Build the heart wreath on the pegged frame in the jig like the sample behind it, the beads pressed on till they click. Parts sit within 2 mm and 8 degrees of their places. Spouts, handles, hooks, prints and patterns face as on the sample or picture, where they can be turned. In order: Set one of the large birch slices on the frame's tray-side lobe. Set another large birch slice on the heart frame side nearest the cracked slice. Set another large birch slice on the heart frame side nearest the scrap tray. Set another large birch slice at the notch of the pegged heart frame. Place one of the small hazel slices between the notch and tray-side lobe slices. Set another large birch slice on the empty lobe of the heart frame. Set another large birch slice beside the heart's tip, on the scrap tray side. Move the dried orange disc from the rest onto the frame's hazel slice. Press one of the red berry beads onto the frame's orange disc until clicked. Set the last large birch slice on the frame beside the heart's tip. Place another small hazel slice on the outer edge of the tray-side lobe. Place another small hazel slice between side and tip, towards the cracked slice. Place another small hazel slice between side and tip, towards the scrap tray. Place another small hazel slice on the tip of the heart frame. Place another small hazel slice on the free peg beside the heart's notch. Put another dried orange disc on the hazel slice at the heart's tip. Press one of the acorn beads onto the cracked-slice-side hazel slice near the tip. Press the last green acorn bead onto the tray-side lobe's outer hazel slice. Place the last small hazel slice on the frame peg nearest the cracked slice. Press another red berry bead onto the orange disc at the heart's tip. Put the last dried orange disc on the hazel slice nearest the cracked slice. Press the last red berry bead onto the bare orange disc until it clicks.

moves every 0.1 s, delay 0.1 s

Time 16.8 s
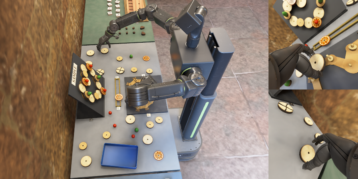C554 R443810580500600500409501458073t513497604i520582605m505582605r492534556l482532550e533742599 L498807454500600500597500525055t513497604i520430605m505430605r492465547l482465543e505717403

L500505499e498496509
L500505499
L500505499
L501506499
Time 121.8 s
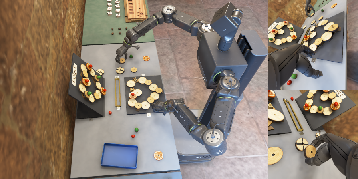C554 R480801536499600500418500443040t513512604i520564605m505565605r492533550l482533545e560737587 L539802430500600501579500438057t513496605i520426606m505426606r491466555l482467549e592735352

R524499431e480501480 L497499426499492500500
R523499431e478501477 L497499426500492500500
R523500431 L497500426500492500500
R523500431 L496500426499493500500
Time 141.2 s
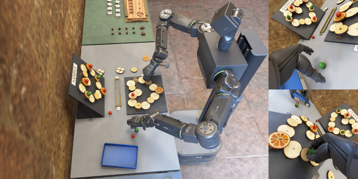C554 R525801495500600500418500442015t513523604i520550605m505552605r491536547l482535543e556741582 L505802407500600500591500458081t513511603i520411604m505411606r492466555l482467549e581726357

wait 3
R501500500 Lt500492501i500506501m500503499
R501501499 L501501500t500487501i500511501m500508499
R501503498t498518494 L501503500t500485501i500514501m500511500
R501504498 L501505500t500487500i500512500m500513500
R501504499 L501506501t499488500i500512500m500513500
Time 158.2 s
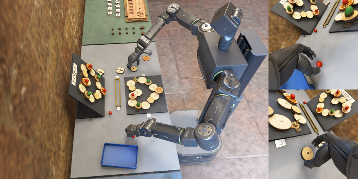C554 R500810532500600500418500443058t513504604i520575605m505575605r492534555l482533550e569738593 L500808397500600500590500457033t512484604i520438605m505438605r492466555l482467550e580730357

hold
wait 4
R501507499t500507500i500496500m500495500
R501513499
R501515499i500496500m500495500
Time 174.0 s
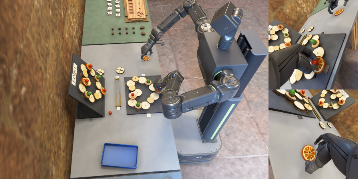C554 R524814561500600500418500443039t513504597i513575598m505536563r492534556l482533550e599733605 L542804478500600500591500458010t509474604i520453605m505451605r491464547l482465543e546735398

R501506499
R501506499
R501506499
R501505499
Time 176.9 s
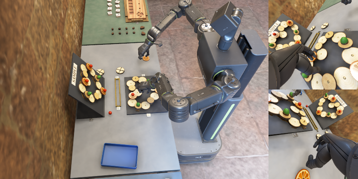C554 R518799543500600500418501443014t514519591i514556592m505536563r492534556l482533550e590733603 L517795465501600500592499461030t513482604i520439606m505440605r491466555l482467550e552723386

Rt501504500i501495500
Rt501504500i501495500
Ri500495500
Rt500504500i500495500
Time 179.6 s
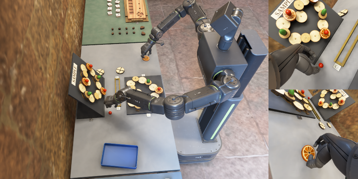C554 R523813561500600500418501443017t514519591i514560592m505537563r492534556l482533550e599733605 L464801438501600500596499473030t513482604i520439606m505440605r491466555l482467550e548731395

L494529496
L499516499
hold
L501502499
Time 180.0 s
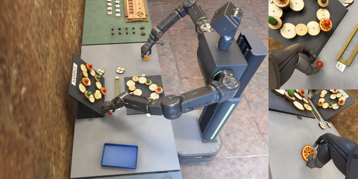C554 R523813561500600500418500443017t514519591i514560592m505537563r492534556l482533550e599733605 L463808437501600500597500474030t513482604i520439606m505440605r491466555l482467550e547736398

hold
hold
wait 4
R501500499t499495500i499505500
R501502499t499490501i498511501
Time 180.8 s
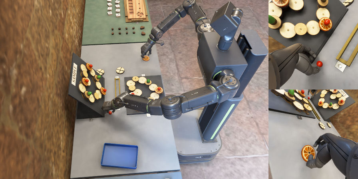C554 R523813561500600500418500443018t514518591i514561592m505537563r492534556l482533550e599733605 L463808437500600500597500474030t513482604i520439606m505440605r491466555l482467550e547736398

R501503499t499486506i499514506
R501504499i499511506
R501504499
R501505499t500497502
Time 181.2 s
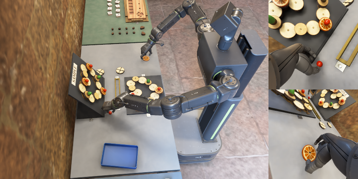C554 R523814560500600500418500443039t513504596i512575598m505537563r492534556l482533550e599733605 L462808437500600500597500474030t513482604i520439606m505440605r491466555l482467550e547736398

R501506499
R501506499
R501506499
R501505499
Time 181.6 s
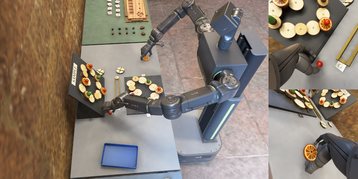C554 R523817560500600500418500443040t513503597i512576598m505537563r492534556l482533550e598734605 L462808437500600500597500474030t513482604i520439606m505440605r491466555l482467550e547736398

hold
R501502500
hold
hold
hold
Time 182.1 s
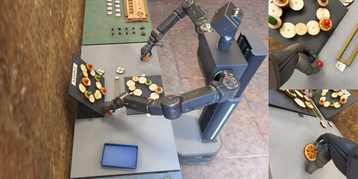C554 R523817560500600500418500443040t513503597i513576598m505537563r492534556l482533550e597734605 L463808437500600500597500474030t513482604i520439606m505440605r491466555l482467550e547736398

R501503500t500505494i500495494
R501505500
R501506499t500505494i500495494
R501504499t500505497i501495498
Rt500503500i501498501r500500499
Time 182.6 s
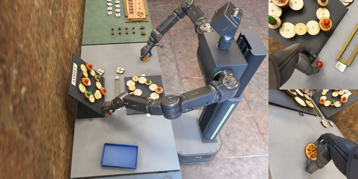C554 R523819560500600500418500443032t513508591i513571591m505537563r492534556l482533550e596735604 L462808437500600500597500474030t513482604i520439606m505440605r491466555l482467550e547736398

Rt500505500i501495501m500500498r500500498l500500499
Rm500500497r500500497l500500498
Ri501494500
Rm500500497r500500498l501500498
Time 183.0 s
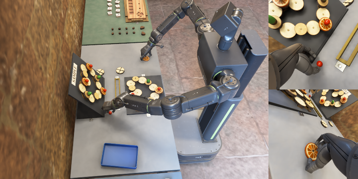C554 R523819560500600500418500443031t513509591i513570592m505537560r492534553l482533548e596735604 L463808437500600500597500474030t513482604i520439606m505440605r491466555l482467550e547736398

Rm500500497r500500498l501500498
R502499499
R502496499
R502491500m500500498r500501498l500501499
R501484499
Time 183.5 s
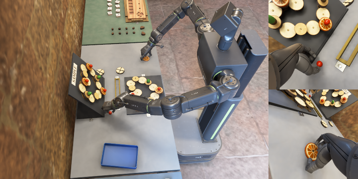C554 R523818560500600500418500443031t513510591i513569592m505537557r492534551l483533546e597734605 L462808437500600500597500474030t513482604i520439606m505440605r491466555l482467550e547736398

R499469496
R497456489500500501500t501506499i500495499r499501499l500501499
R492452473i500494499m500501498r499501498l500501498
R487459458
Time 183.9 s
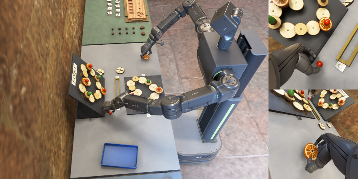C554 R522808559500600500418500443030t513510591i513569593m505537556r492535550l482534545e600732605 L463808437500600500597500474030t513482604i520439606m505440605r491466555l482467550e547736398

R481473443
R478487435
R476495431t499506499m500500499r500501499l500500499e439509481
R477498430e437510475
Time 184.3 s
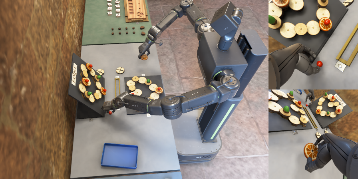C554 R516800541500600501418500443030t514510591i513569593m505538554r491535548l482535544e586735602 L462808437500600500597500474030t513482604i520439606m505440605r491466555l482467550e547736398

R477498430e435508468
R478499430
R478501433
R480503439
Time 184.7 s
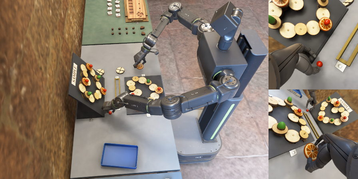C554 R508800518500600501418500443030t513510591i513569593m505538553r491536547l482535543e565738591 L462808437500600500597500474030t513482604i520439606m505440605r491466555l482467550e547736398

R485506453
R491508469
R496507485
R499504494
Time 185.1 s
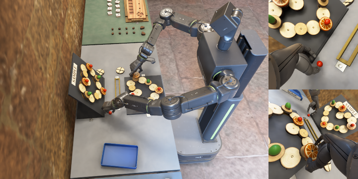C554 R503802503500600501418500443030t513510591i513569593m505538553r491536547l482535543e556741582 L462808437500600500597500474030t513482604i520439606m505440605r491466555l482467550e547736398

hold
hold
hold
hold
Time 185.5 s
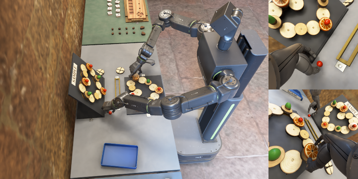C554 R503803502500600500418500443030t513510591i513569593m505538553r491536547l482535543e555742581 L462808437500600500597500474030t513482604i520439606m505440605r491466555l482467550e547736398

hold
hold
R502499501
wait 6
R501501500 L502500500
R501503500 L502501500
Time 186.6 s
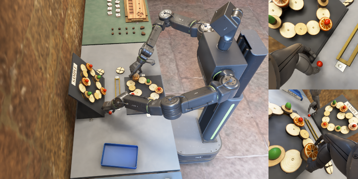C554 R503803503500600500418500443030t513510591i513569593m505538553r491536547l482535543e556742582 L462808437500600500597500474030t513482604i520439606m505440605r491466555l482467550e547736398

R501505500 L502503500
R502506500 L502503500
R502505500 L502504500
R501504500 L502504500
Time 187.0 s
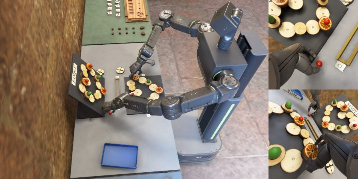C554 R503804503500600500418500443030t513510591i513569593m505538553r491536547l482535543e556742582 L463809437500600500597500474030t513482604i520439606m505440605r491466555l482467550e547737398

R501504500 L502505500
R501504499 L502505500
R501504499 L502505500
R501504499 L501505500
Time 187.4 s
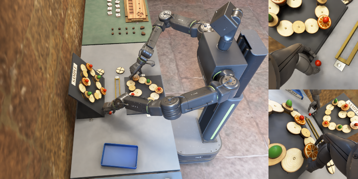C554 R503806503500600500418500443030t513510591i513569593m505538553r491536547l482535543e556743581 L463811437500600500597500474030t513482604i520439606m505440605r491466555l482467550e546738398

R501505500 L501505500
R501505500 L501505500
R501506500 L502504500
L502503499
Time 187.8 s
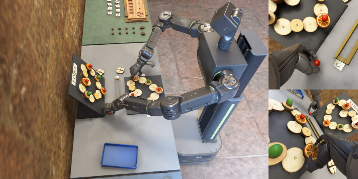C554 R503808503500600500418500443030t513510591i513569593m505538553r491536547l482535543e556744581 L463813437500600500597500474030t513482604i520439606m505440605r491466555l482467550e546739399

hold
hold
hold
hold
hold
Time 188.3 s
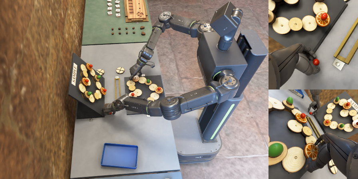C554 R503809503500600500418500443030t513510591i513570593m505538553r491536547l482535543e556744581 L463814437500600500597500474030t513482604i520439606m505440605r491466555l482467550e546740399

L502499500
L502499501
hold
hold
L502499500
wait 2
Rt500503500i501496499 Lt500496501i500505500m500505500
R501500499t500501500i500499500 Li500506500
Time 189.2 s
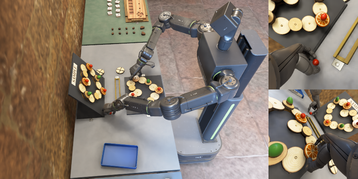C554 R503809503500600500418500443030t513510591i513570593m505538553r491536547l482535543e556744581 L463814437500600500597500474030t513482604i520439606m505440605r491466555l482467550e546739399

Rt500499500i500501501 L502500500t500496500i500506500m500505500
Rt500498500i500502502 Lt500494500i500506500m501506500
R501500500t500497501i500503504 Lt500494500i500506500m501505500
Rt500497502i500503504 Lt500495500i500506500m500506500
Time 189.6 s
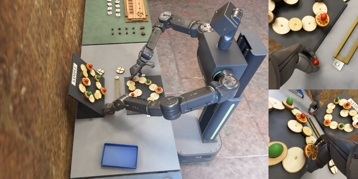C554 R503809503500600500418500443033t513509592i513571594m505538553r491536547l482535543e556745581 L463814437500600500597500474017t513476605i520447606m505447606r491466555l482467550e546740399

Rt500493506i500505506m500499503r500499502l500500501 Lt500498499i500503499m500501499
Rt500495506i500504504m500499506r500499504l500499503 Lt501492497i499504498m499504498l500500499
Ri500502501m500499506l501498504 Lt501484495i498506498m500506497r500500497l500500498
Rm500500505r500500503l501499504 Lt502480493i498508497m499509496l501500498
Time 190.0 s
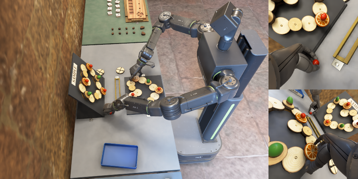C554 R503809503500600500418500443041t513503597i513576600m505536557r492535550l482534545e556745581 L463814437500600500597500474014t513475605i520449605m505449605r491466555l482467550e546740399

Rm500500504r500500503l500500503 Li498509497l501500498
Rr500500502l500500502 Lr500500498l501499498
Lr500500498
Rr500500501l500500501 Li499510496r500500498l500500498
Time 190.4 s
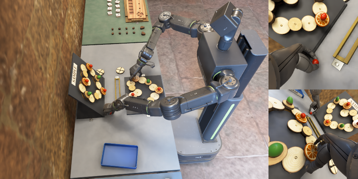C554 R503809503500600500418500443041t513503598i513576599m505536562r492535553l482533548e556745581 L463814437500600500597500474012t513473604i520449606m504449605r492466552l482466547e546740399

R501497499l500500501
R501490499 Lt501483494r500500498l500500498
R502477501r500499501e500488503
R505459506l501500501e505478510
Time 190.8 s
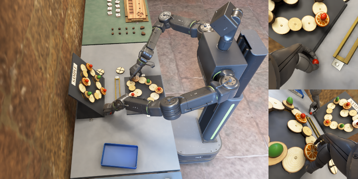C554 R503807503500600500418500443041t513503598i513576599m505536562r492535554l482533549e556743581 L463814437500600500597500474012t512473604i521449605m504449605r492466550l482466545e546740399

R510449517e513472517 L502497499r500499498l500499498
R518453532r500499501 L502491499
R525467546500500499500 L503480502
R531483556 L506462508
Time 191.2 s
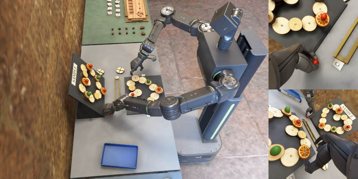C554 R506793509499600500418499443041t513503598i513576599m505536562r492534555l482533550e564735590 L463813437500600500597500474012t512473604i521449605m504449605r492465548l482465543e547738398

R530496556 L513452519500501501500t502483494r500499499e500466492
R524505544 L522456533500502501500
R516509528 L531470545500503500500
R508507513 L536485555500504500500
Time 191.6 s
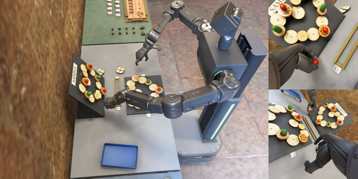C554 R515791526500600500418500443041t513503598i513576599m505536562r492534556l482533550e579733599 L467799444499600500596501473012t512473604i521449605m504449605r492464547l482465543e547727396

R503504505 L538494558500505499500
L538498560500505499500e494492521
L539499560500506499500e493494525
L540499561500506500500e493497527
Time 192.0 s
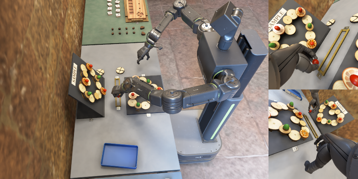C554 R516793528500600500418500443041t513503598i513576599m505536562r492534556l482533550e581734600 L479797463500600500595500468012t512473604i521449605m504449605r492464547l482465543e545724402

L540499560500506500500e493498530
L539499560501506500500e493501533
L539500560501505500500e494501536
L539502560501505500500e495503539
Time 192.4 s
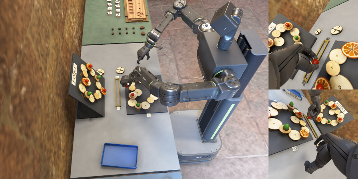C554 R516793528500600500418500443041t513503598i513576599m505536562r492534556l482533550e581734600 L491797483500600500592500462012t512473604i521449605m504449605r492464547l482465543e543724412

L536504555
L528507541500503500500
L518508525
L509506511
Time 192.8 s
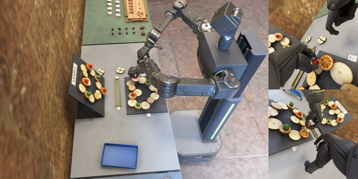C554 R516793528500600500418500443041t513503598i513576599m505536562r492534556l482533550e580734600 L502799501500600500591500458012t512473604i521449605m504449605r492464547l482465543e542726423

hold
hold
hold
hold
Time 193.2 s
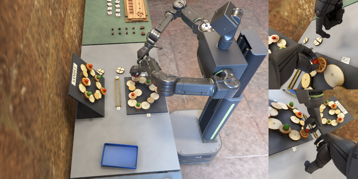C554 R516793528500600500418500443041t513503598i513576599m505536562r492534556l482533550e580734600 L503800503500600500591500458012t512473604i521449605m504449605r492464547l482465543e542726424

Li497510496m501509496
hold
hold
hold
hold
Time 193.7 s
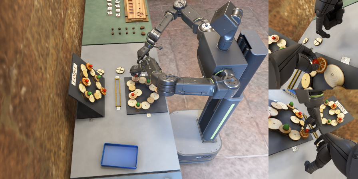C554 R516793528500600500418500443041t513503598i513576599m505536562r492534556l482533550e580734600 L503800503500600500591500458012t512474604i520449605m506449605r492464547l482465543e542726424

hold
L500500499
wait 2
L501499499
hold
Lt503482494i498510497m499508497
L501500499
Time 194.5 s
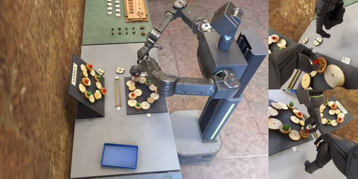C554 R516793528500600500418500443041t513503598i513576599m505536562r492534556l482533550e580734600 L503800503500600500591500458012t512474604i520449605m506449605r492464547l482465543e542726424

L501501499
L502503499
L502505499
L502506499
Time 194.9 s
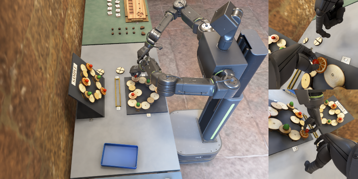C554 R516793528500600500418500443041t513503598i513576599m505536562r492534556l482533550e580734600 L503800503500600500591500458012t513474604i520449605m505449605r492464547l482465543e542727424

L501507499
L501505499
L501504499
hold
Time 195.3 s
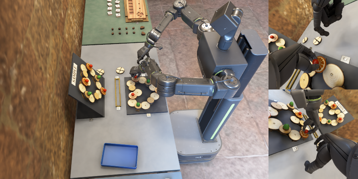C554 R516793528500600500418500443041t513503598i513576599m505536562r492534556l482533550e580734600 L503803503500600500591500458012t513474604i520449605m505449605r492464547l482465543e542729425

hold
R502499499
hold
Lt503478492i498513495m499511495
L501501499t505466483i497519492m499517491r500500501
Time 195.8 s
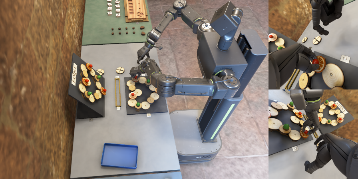C554 R516793528500600500418500443041t513503598i513576599m505536562r492534556l482533550e581734600 L503803503500600500591500458012t513474604i520449605m505449605r492464547l482465543e542729425

L501504499t506460476i496523489m499520488
L501506499i495524488m500521487r499500500
L501507499t506460475m501520488
L502509500
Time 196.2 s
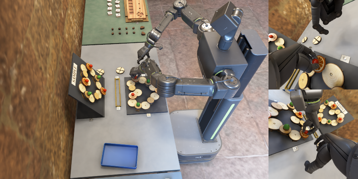C554 R517792528500600500418500443041t513503598i513576599m505536562r492534556l482533550e580734600 L503804502499600500591501458010t513472604i521450605m504451605r491464547l482465543e542729425

L502512500m500520489
L502513500
L502515500i495522490
L500500500
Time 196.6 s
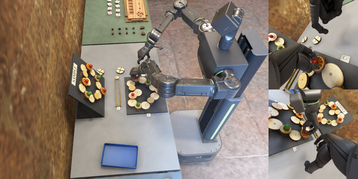C554 R517792528500600500418500443041t513503598i513576599m505536562r492534556l482533550e580734600 L503805502499600500591501458010t513472604i521450605m504450605r491464547l482465543e542731425

hold
L500497499
hold
hold
